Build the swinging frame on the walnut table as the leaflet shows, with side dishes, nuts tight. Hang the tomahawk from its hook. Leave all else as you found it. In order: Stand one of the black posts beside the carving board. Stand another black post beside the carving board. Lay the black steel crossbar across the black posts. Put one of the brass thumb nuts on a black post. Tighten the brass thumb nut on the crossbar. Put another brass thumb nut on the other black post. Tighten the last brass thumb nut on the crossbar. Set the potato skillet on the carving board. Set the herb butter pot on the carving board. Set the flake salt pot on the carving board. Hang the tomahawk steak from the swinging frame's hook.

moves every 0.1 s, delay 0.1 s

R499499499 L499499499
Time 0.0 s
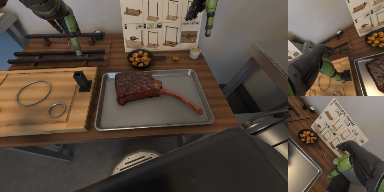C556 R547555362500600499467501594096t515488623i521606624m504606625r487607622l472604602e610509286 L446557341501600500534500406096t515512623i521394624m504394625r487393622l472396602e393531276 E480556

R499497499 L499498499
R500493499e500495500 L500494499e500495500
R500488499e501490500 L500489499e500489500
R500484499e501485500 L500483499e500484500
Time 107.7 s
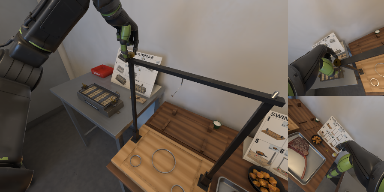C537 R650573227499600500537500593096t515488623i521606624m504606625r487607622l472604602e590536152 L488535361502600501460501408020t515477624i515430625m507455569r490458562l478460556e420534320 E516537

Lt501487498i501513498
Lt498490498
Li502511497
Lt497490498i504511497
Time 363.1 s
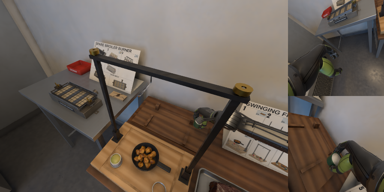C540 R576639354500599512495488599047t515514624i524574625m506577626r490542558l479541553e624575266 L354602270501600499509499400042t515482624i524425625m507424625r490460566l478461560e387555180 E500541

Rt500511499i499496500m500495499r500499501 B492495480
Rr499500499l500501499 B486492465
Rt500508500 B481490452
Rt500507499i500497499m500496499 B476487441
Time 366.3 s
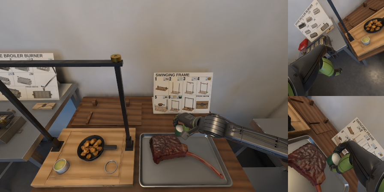C540 R541635338496599511458489590046t515515625i524575625m507577626r490543557l479541552e619579273 L354602270501600499509499400042t515482624i524425625m507424625r490460566l478461560e387555180 E500541

R456493471500485501500t500505499i500498500m500496499r500499501l500500501
R457494470500485500500t500504499r500499502l500500502
R458494469500485500500t500504500i500499500r500499503l500499503
R458494468499486500500r500499503
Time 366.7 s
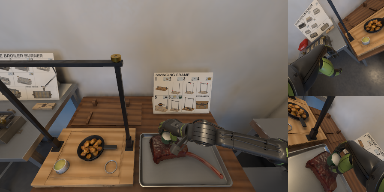C540 R522632325494599510439488578047t515513624i524574626m507577626r490542559l478541554e614583279 L354603270501600499509499400042t515482624i524425625m507424625r490460566l478461560e387555180 E500541

R458495468499486500500t500507499i500498499
R458496468500487500500t500508499e474511521
R458498469500487501500r500501499l501500499e470512521
R457500470500488501500t500509499i499497500m499496499e466514521
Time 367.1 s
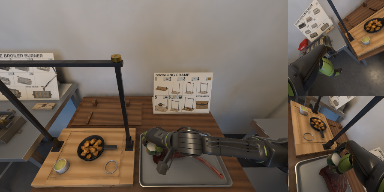C540 R503631312492599508425489565047t515514624i524574625m507577625r490541561l478540555e603588288 L354603270501600499509499400042t515482624i524425625m507424625r490460566l478461560e388555180 E500541

R455504474499489500500t500510499m499495499r500501498l500501498
R453507479499490500500t500511499i499496500r499501497l500501498
R452512486500492501500t500509500
R452516493500494501500l500501499
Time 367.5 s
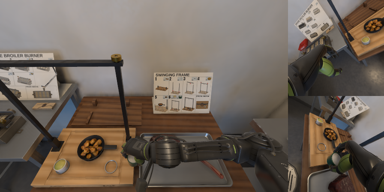C540 R480635302490599506415489552046t515514625i524574626m506577626r490543557l478541552e585596296 L354603270501600499509499400042t515482624i524425625m507424625r490460566l478461560e388555180 E500541

R453519501500496501500t500507499i500497499e454513508
R455523507500498501500t500506499i500498499m501496499e457511505
R462529510500499501500t500505499i500499500m501497499r500499502l501499502
R471532510
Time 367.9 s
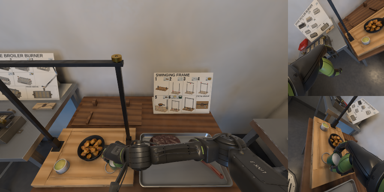C540 R464645304490599505414489549047t515514624i524574625m507577625r490542558l478542552e567601298 L354603270501600499509499400042t515482624i524425625m507424625r490460566l478461560e388555180 E500541

R486528506500500501500t500509499i500497500m500496499
R497520503t500510499m500495499r500500499l500500499
R502510501r500501498
Rt500508499
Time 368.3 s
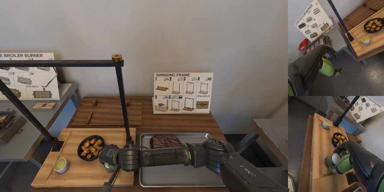C540 R460654306490599505414488549047t515514624i524574625m507577625r490542558l478541553e563605296 L354603270501600499509499400042t515482624i524425625m507424625r490460566l478461560e388555180 E500541

hold
Rt500507499
Rt500506500r500500501
Ri499498500m500496499l501500501
R502499499r500499501
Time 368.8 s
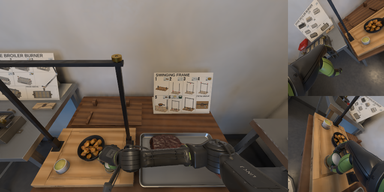C540 R460654306489599505414488549047t515514624i524574625m507577625r490542558l478541552e563605296 L354603270501600499509499400042t515482624i524425625m507424625r490460566l478461560e388555180 E500541

hold
hold
R501500500r500500501
R499501501502500499500l500500501
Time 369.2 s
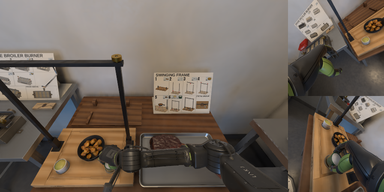C540 R460654306489599505414488549047t515514625i524574626m507577625r490542559l479541553e563606295 L354603270501600499509499400042t515482624i524425625m507424625r490460566l478461560e388555180 E500541

R498503502504500499500t501506499
R498505502
R499505502
R499504501
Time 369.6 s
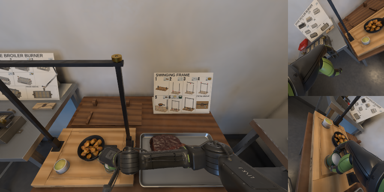C540 R459656307490599509414487549047t516514624i524574626m507577625r490542560l478541554e562607295 L354603270501600499509499400042t515482624i524425625m507424625r490460566l478461560e388555180 E500541

R499502498
R501501497t499508500
R503501497t499509500i500498500r500500499l500500499
R504501500i500498499
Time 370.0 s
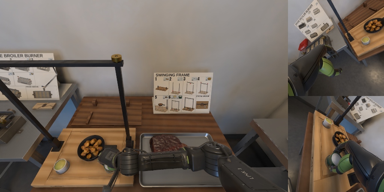C540 R459657306490599509414487549047t515514625i523574626m507577625r490542560l478541554e562607294 L354603270501600499509499400042t515482624i524425625m507424625r490460566l478461560e388555180 E500541

R503501502t500508499
R501500504t500506499
R499499503i500498500l501500501
R499500501t500508499i500497500
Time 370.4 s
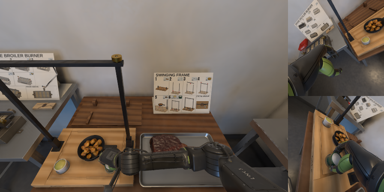C540 R459658307490599509414487549047t516513624i524574625m507576625r490542559l478541553e562607294 L354603270501600499509499400042t515482624i524425625m507424625r490460566l478461560e388555180 E500541

R500500500t500513499i500496500m499495499r500500499l501500499
R501500499r500501498l500501498
Rt499511499
Rt499509499i499497499m500496499r500501498
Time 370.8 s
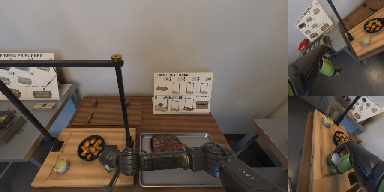C540 R459658306490599509414487549046t515514624i524574625m506577625r490543557l478542552e562607294 L354603270501600499509499400042t515482624i524425625m507424625r490460566l478461560e388555180 E500541

Rt500507499i499498499r500500499
Rt500505500i500499500m500497500r500500501
Rt500502500i500499500m500499500r500500501
Rt500499500i500501500m500501500
Rt500497500i500503500m500503500
Rt500495500i500505500m500505500
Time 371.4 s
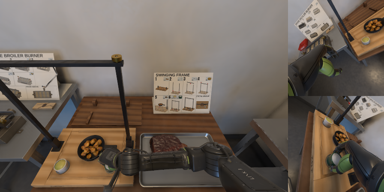C540 R459658306490599509414487549049t515513624i524575625m506578626r490543558l478542552e562608294 L354603270501600499509499400042t515482624i524425625m507424625r490460566l478461560e388555180 E500541

Rt500487500i500516500m500514500r500498503l500500502
Rt500491500m500512500r500498504l500498505
Rr500499503l500499504
Rr500500502
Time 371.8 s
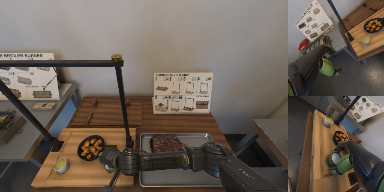C540 R459658306490599509414487549073t515502625i524590625m506591626r490541561l478540555e562608294 L354603270501600499509499400042t515482624i524425625m507424625r490460566l478461560e388555180 E500541

Rr500500502l500500502
hold
Rr500500502
R501498500r500500502l501500501
Rr500500502
Rr500500502
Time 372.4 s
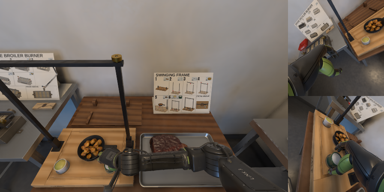C540 R459658306490599509414487549075t515502624i524591625m506592626r490541564l478540558e562607294 L354603270501600499509499400042t515482624i524425625m507424625r490460566l478461560e388555180 E500541

Rl500499501
hold
R501497500 L504499501500501500500t500502500i500498500m500499500
R506482499500500499500e502491508 L519501505499507497500
R513465497500501499500e508484512 L535504510499514495500t500501500
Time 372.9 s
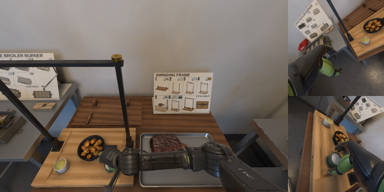C540 R460655306491599509414488549075t515502624i524592625m506592626r490541566l478539559e563606295 L358603271503600498505498400045t515483624i524423625m507424625r490460566l478461560e388555180 E500541

R525459495499503498500 L543506515499517494500
R536463493498504497500 L545508517499518494500
R544469493498505497500 L546511520499517494500
R548473495497505497500 L546514522499516494500
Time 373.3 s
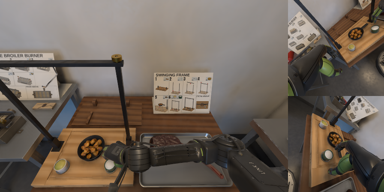C540 R473639303494600508416491554075t515502624i524592625m506592626r490541566l478539559e573600298 L376607278510599495479497402045t515483624i524423625m507424625r490460566l478461560e383556185 E500541

R551479499496505497500e541481498 L545516522499515495500e482505524
R552484502496505497500e545479494 L545517522500514496500e482505527
R554489504495505498500e548479486 L545517522500513496500e482503529
R555492507495505498500e550478480 L545518520500512497500e482501533
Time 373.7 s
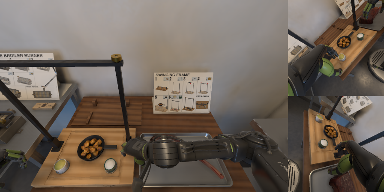C540 R495632303498600502420497560075t515502624i524592625m506592626r490541566l478539559e593591294 L396615288515598491459498409045t515483624i524423625m507423625r490460566l478461560e375558197 E500541

R555494509495505498500e551476476 L546520517500511497500
R555495509494505499500 L547520515500511498500
R555495508494505499500 L547520513501510498500
R555494507494506499500 L547519510501509498500
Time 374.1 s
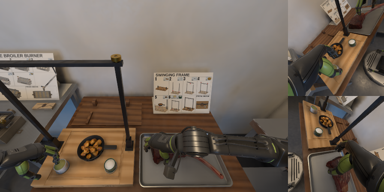C540 R518629307499600494425503566075t515502624i524592625m506592626r490541566l478539559e613581281 L415624295517598488444499417045t515483624i524423625m507423625r490460566l478461560e368557213 E500541

R554493506494506499500 L548519507501508499500
R554491504495507499500 L549519505501508500500
R554489500495508499500 L549518504501508500500
R554487497495508499500 L550517502501507500500
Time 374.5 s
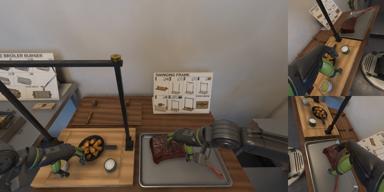C540 R541626308499599486433509573075t515502624i524592625m506592626r490541566l478539559e627569263 L436633297516598486434500425045t515483624i524423625m507423625r490460566l478461560e365557235 E500541

R553485494496509499500 L550516501502506500500
R552484491497509499500 L550515500502506500500
R551483487498510498500 L550514500502506501500e516516559
R550482485499511498500 L550513501503505502500e523520559
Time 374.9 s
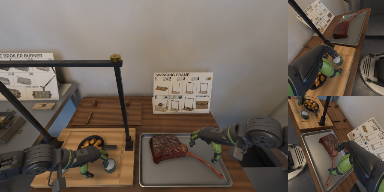C541 R566618303498598482445514583075t515502624i524592625m506592626r490541566l478539559e633557242 L460641298513598487426501432045t515483624i524423625m507423625r490460566l478461560e369562260 E500541

R549482483499511498500 L551511503504504502500
R548483481500511498500e496477444 L552509505504504502500
R548485480501511498500e491480445 L551508509504503503500
R548485478501512498500e487482445 L550506513505503504500
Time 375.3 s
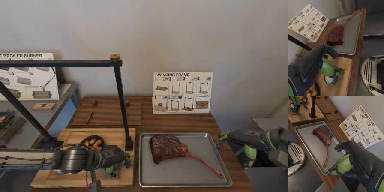C540 R587611296498599484460514591075t515502624i524592625m506592626r490541566l478539559e631547218 L482645301509599491423501437045t515483624i524423625m507423625r490460566l478461560e383574283 E500541

R548486477502512498500 L549504517505503504500
R548488477503512498500 L547503521505502504500
R548489476503512498500 L546501525505501505500
R548490476503512498500 L541500526505501505500
